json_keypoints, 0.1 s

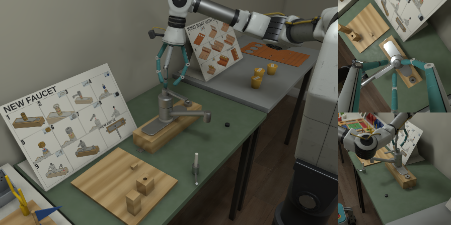R 575 -179 233, 2 20 -98, 42 -89 -17, 45, tips 0 -28 199, 25 15 199, -25 14 199. Base. Camera -18 521 718, 53 -64 -56, -77 -64 0
{"arm": {"points": [572.4, -202.8, 350.5, 561.5, -150.2, 238.4, 589.0, -207.7, 227.4], "thumb": [0.0, -28.4, 199.2], "index": [24.9, 14.6, 199.5], "middle": [-25.0, 14.5, 199.4]}, "base": [0.0, 0.0, 0.000]}

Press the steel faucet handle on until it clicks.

{"arm": {"points": [581.3, -178.8, 342.9, 565.8, -148.0, 223.5, 597.7, -204.2, 222.4], "thumb": [0.0, -28.1, 198.8], "index": [25.2, 14.6, 199.3], "middle": [-25.1, 14.9, 199.0]}, "base": [0.0, 0.1, 0.000]}
